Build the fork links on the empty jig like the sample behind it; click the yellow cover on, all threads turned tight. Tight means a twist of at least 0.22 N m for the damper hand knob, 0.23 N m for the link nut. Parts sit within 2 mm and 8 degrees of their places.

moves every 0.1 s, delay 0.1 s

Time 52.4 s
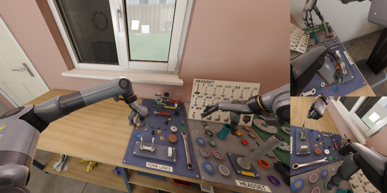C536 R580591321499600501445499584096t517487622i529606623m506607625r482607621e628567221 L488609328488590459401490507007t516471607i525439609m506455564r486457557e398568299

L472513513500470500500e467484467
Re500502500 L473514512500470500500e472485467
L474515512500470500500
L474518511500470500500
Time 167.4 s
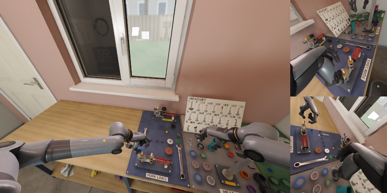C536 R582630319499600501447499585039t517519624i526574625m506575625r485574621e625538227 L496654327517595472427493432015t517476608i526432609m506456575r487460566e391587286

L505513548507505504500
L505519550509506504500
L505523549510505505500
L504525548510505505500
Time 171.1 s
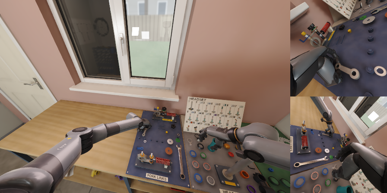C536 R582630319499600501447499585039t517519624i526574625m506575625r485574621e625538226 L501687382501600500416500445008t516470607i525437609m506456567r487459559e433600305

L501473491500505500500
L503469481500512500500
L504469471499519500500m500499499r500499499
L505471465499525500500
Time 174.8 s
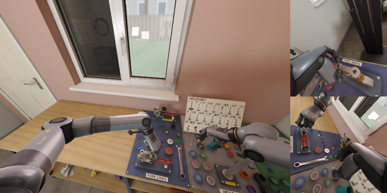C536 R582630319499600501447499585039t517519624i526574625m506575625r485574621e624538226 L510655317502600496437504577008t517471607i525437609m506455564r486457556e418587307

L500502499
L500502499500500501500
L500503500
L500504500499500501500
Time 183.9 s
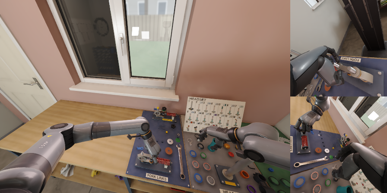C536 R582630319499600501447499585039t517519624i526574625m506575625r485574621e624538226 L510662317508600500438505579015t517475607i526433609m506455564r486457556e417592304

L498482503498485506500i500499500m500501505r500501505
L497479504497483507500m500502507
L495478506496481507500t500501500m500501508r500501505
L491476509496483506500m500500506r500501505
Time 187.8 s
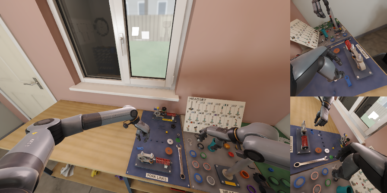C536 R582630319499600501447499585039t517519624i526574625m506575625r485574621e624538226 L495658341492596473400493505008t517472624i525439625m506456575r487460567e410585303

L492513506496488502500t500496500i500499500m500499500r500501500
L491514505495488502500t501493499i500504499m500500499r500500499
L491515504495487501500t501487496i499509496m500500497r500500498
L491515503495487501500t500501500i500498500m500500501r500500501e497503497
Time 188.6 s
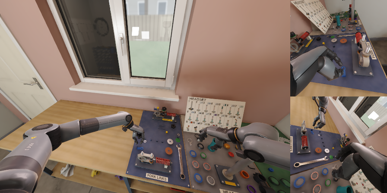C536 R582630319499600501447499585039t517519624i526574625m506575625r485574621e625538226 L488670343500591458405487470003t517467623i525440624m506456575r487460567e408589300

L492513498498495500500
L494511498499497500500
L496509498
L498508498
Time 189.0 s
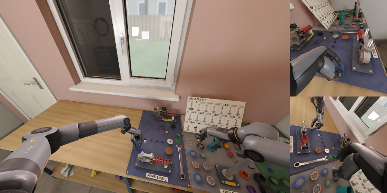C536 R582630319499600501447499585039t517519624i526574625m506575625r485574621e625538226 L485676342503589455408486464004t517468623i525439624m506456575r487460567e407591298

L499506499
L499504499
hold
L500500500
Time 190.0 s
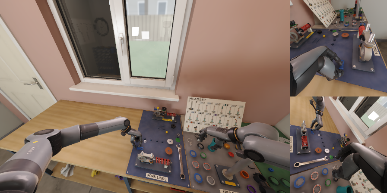C536 R582630319499600501447499585039t517519624i526574625m506575625r485574621e625538226 L485680342504589456408486463004t517468623i525439624m506456575r487460567e408594298

L499507500
L500505500
hold
hold
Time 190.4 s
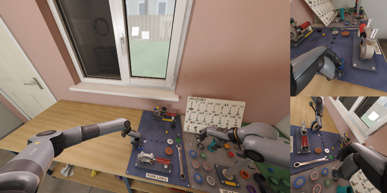C536 R582630319499600501447499585039t517519624i526574625m506575625r485574621e625538226 L485683342504589455408486463004t517468623i525439624m506456575r487460567e409595297

Lt500498500i500501500
Lt500496500i500503500
hold
Lt500496500i500504500
Lt500496500i500504500
Li500504500
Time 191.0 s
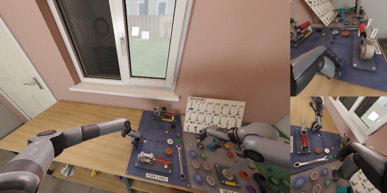C536 R582630319499600501447499585039t517519624i526574625m506575625r485574621e625538226 L485683342504590456408486463000t517463623i524443625m506456575r487460567e409595297

Lt500497500i500504500
Lt500496500i500504500
Lt500499500i500501500
Lt501497499i500503499m500500499r500500499
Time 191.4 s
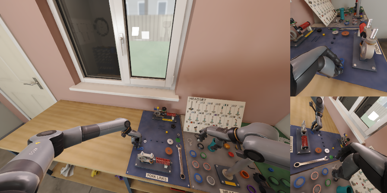C536 R582630319499600501447499585039t517519624i526574625m506575625r485574621e625538226 L485682342504590456408486463000t517461624i524446625m506456575r487460567e409595297

Lt501493497i499507496m500500497r500500497
Lt501491496i499510495
Li499509496m500500497r500500497
Lt502491497m500500497r500500497
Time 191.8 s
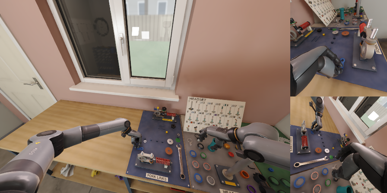C536 R582630319499600501447499585039t517519624i526574625m506575625r485574621e625538226 L485683342504590456408486463000t516460623i524447624m506456573r487460564e409595297

Lm500500497r500500497
Lm500500497r500500497
Lm500500497r500500497
L500498500
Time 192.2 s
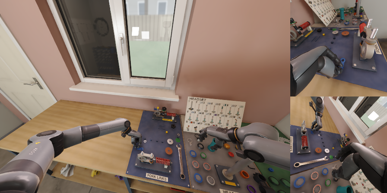C536 R582630319499600501447499585039t517519624i526574625m506575625r485574621e625538226 L485683342504590456408486463000t516460623i524447624m506456569r487460561e409595297

L500489501m500500497r500499497
L501476502
L504463500500499500500e488479503
L505453497m500500497r500499499
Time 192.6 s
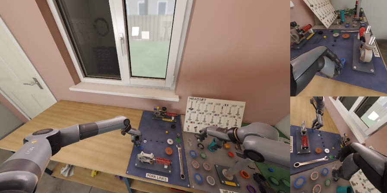C536 R582630319499600501447499585039t517519624i526574625m506575625r485574621e625538226 L485676343504590456408486463000t516460623i524447624m506456566r487459557e407593297

L504449490500498500500
L503451481
L501457471499498500500
L500464466
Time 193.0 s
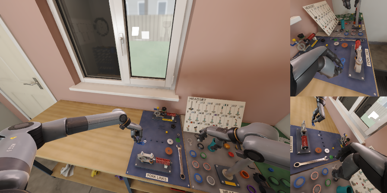C536 R582630319499600501447499585039t517519624i526574625m506575625r485574621e624538226 L487655337505590457409486461000t516460623i524447624m506456563r487458557e399582296

L499476466499499500500
L499489470e487485489
L499501480
L500508489
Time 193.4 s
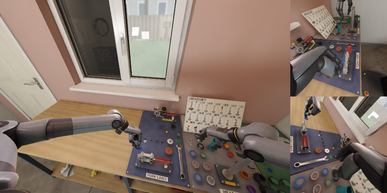C536 R582630319499600501447499585039t517519624i526574625m506575625r485574621e625538227 L487647323505590456410486459000t516460623i524447624m506456563r487458557e390573290

hold
L500503499
hold
hold
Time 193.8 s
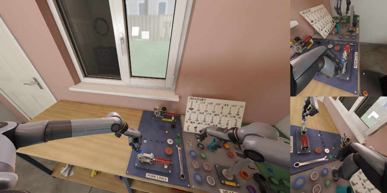C536 R582630319499600501447499585039t517519624i526574625m506575625r485574621e625538226 L486649322505590456410485460000t516460623i524447624m506456563r487458557e390573289

hold
L500501501500498502500
L501503501500497504500
L501503501
L500504500
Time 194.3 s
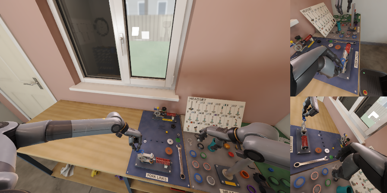C536 R582630319499600501447499585039t517519624i526574625m506575625r485574621e625538226 L487649322504590456411483457000t516460623i524447624m506456563r487458557e390574290

L499504500t503492498i499509497m500499500r500499500
L500504499
L500502500
hold
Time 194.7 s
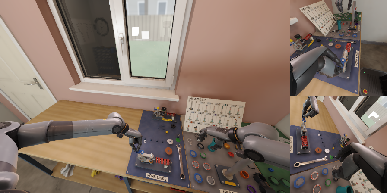C536 R582630319499600501447499585039t517519624i526574625m506575625r485574621e625538226 L487651322503590456411482457000t516460623i524447624m506455563r486457557e391574290

hold
hold
L500505500
L500511500
L500513500
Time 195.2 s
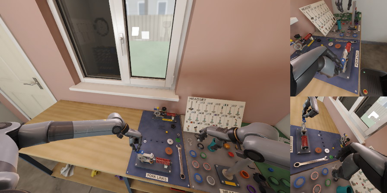C536 R582630319499600501447499585039t517519624i526574625m506575625r485574621e625538226 L486653322503590456411482457000t516460623i524447625m506455563r486457557e391576290

L500511500
L500507500
L500503499
hold
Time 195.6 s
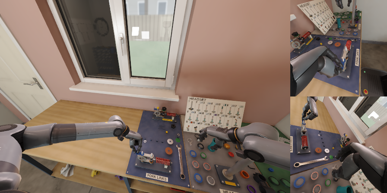C536 R582630319499600501447499585039t517519624i526574625m506575625r485574621e625538226 L487656322503590456411482457000t516460623i524447625m506455563r486457557e392577290

hold
hold
Rt500497501i501505501m500496498
Rt500487502i502515502m500483488r501488495
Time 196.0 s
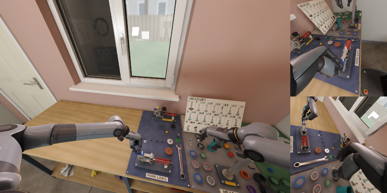C536 R582630319499600501447499585040t517518624i526575625m506574624r485574621e625538226 L487657322503590456411482457000t516460623i524448624m506455563r486457557e392577290

Rt500476500i502524500m500471468r502471478
Rt500473498i502525498m500475459r502467458
Rt500480497m500486464r501479454 Lt504491497i499509496
Ri501508498m500497484r500493468
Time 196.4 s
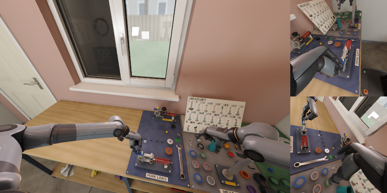C536 R582630319499600501447499585066t517491623i529603625m506544583r487540582e625538226 L487657322503590456411482457000t516460623i524448624m506455563r486457557e392577290

Rm500498493r500499489
Rm500500496r500500495
Lt502493498i499507498
Lt501498499i500502499
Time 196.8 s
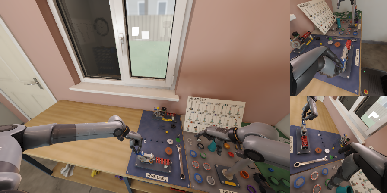C536 R582630319499600501447499585070t517488622i529605624m506543576r487540568e625538226 L487657322503590456411482457000t517460623i524448624m506455563r486457557e392577290

Lt500501500i500499500
Lt500501500
Lt500502500i500498500
Lt500502500i500498500
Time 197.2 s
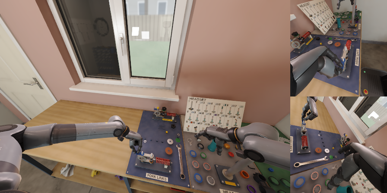C536 R582630319499600501447499585070t517488622i529605624m506544575r487540567e625538226 L487657322503590456411482457000t516462623i524446625m506455563r486457557e392577290

Lt501505500i501494500m500501502r500501501
Lt501505500m500501505r500501505
Lm500500506r500503507
Lm500500506r500502507
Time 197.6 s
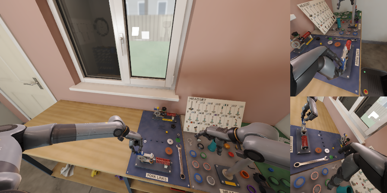C536 R582630319499600501447499585070t517488622i529605624m506544575r487540567e625538226 L487657322503590456411482457003t517467623i525440625m506456567r487459561e392577290

R499500500t500508502i500498501 L499498500m500500506r500501505
R495499502t500514501i499492501 L496491502501500500500m500501505r500500503
R489500505t500516498i499489501 L492482505503499500500r500500502
R482505508t500512495i499489500 L482475509507497501500m500500502
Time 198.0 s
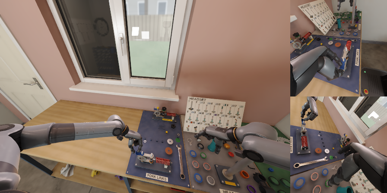C536 R580630320499600501447499585054t517500623i528597626m506544575r487540567e624537229 L485653323503591458412483456003t517468623i525440625m506456574r487460566e390575289

R476511510t500511489i499493499e501504525 L473471513510496501500
R470516512t500512486i499493493e501512531 L466471516514495501500
R467520513t500511489i499489487e500517535 L463472518516494502500
R466520514t500511494i499488485 L461473518517493503500
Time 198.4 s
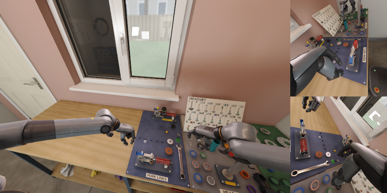C536 R570635324499600500447500585035t517513611i527587623m506544575r487540567e625539238 L474642329504596474415490449003t517468623i525440625m506456575r487460566e384565282

R467520514t500510498i499490489 L461475518517493503500
R468520514501499500500t500510499i499490495 L462477518514494503500
R468521514502497500500t500503500i499490499 L464481518511496503500
R467521514502495500500i499495500 L471488516507498502500
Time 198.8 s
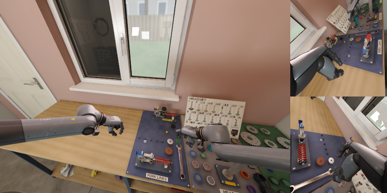C536 R556644330500600500446499584017t517525607i526573609m506544575r487540567e623548253 L457632338501600497421499439003t517468623i525440625m506456575r487460566e379550268

R467521514502493499500i499495500 L480495512
R468521514503491498500i500496500 L489499507500499500500
R468521514503490499500t501502500
R468521514503490499500t501504500 L500500499500500500500
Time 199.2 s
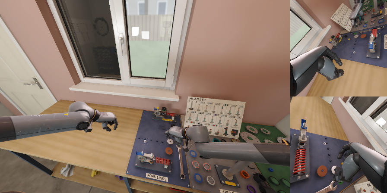C536 R542653336501600504437498578014t517524608i526566609m506544575r487540567e618558267 L449629342500600501422501438003t517468623i525440625m506456575r487460566e378545264

R468521513504489499500t501503499i500497499e479520526 L501500499
R468521513504488498500t500501500i500499500
R468522513504488498500t500501499i500498499
R468522514504489499500t499501500i500501500
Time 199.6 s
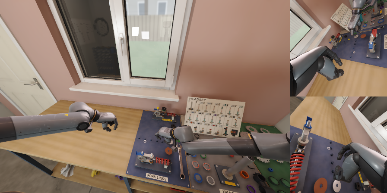C536 R528663343503600509425496566010t518527608i525563609m506544575r487540567e608567279 L450630342500600501421501438003t517468623i525440625m506456575r487460566e378546265

R469522513504489499500t500501500
R469521513503489499500
R468521513503490500500
R469521513503491500500
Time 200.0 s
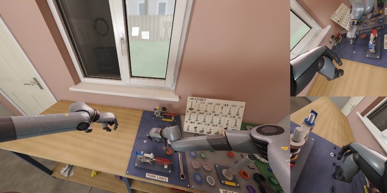C536 R513674350502599514414495551009t517528608i526564609m506544575r487540567e593577289 L450630342500600501421501438003t517468623i525440625m506456575r487460566e378546264

R471522512503492500500
R475520510502495500500
R480517508502497500500
R487513506
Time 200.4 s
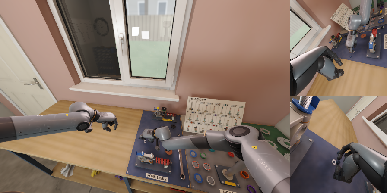C536 R503681354501599517410494544009t518528608i526564609m506544575r487540567e583583292 L450630342500600501421501438003t517468623i525440625m506456575r487460566e378546264

R492510503
R496506501500500500500
R499502500
hold
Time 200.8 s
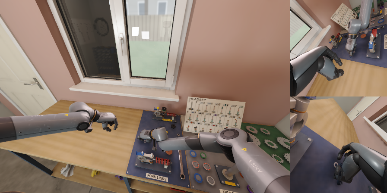C536 R500685356501598518410494543009t518528608i526564609m506544575r487540567e577587293 L450630342500600501421501438003t517468623i525440625m506456575r487460566e378546264

hold
R502501501
R503502502
R502504502
R501506500
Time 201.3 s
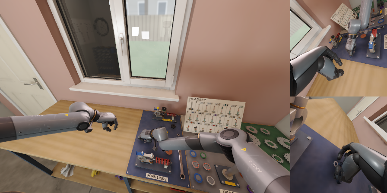C536 R501686356501598518410493543009t518528608i526564609m506544575r487540567e577588293 L450630342500600501421501438003t517468623i525440625m506456575r487460566e378546264

R500505499
R500503500
hold
hold
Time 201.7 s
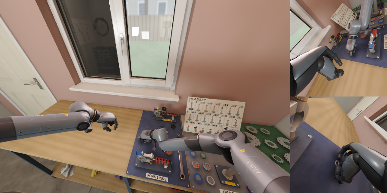C536 R501687356501598518410493543009t518528607i526564609m506544575r487540567e577589293 L450630342500600501421501438003t517468623i525440625m506456575r487460566e378546265

R500501500499500500500t500502500i500498500
Rt500504500i500495500
hold
Ri500495500
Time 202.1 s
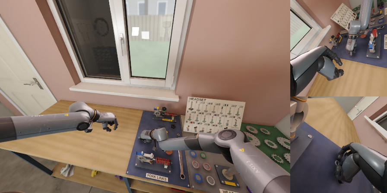C536 R501688356501599517410494543005t517531607i525561609m506544575r487540567e576588293 L450630342500600501421501438003t517468623i525440625m506456575r487460566e378546265

Rt500498500i500499500
Rt501501499i500497498m500500499r500500499
Rt501504498i500495497m500500497r500500497
Rt501506498
Rt501507498i500494497m500500497r500500497
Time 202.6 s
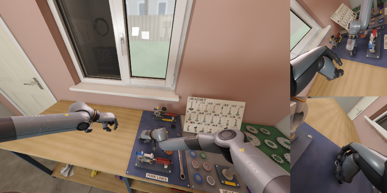C536 R501688356501599517410494543005t517530607i525560608m506544574r487540566e576589293 L450630342500600501421501438003t517468623i525440625m506456575r487460566e378546264

Rm500500497r500500497
Rm500500497r500500497
Rm500500497r500500497
hold
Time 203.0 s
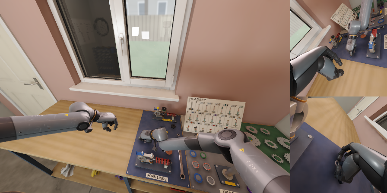C536 R501688356501599517410494543005t517530607i525560609m506544570r487540562e576588293 L450630342500600501421501438003t517468623i525440625m506456575r487460566e378546265

R501500500m500500497r500501497
R501493500500501500500
R500484499500502500500
R500472496500505500500m500500497r500501498
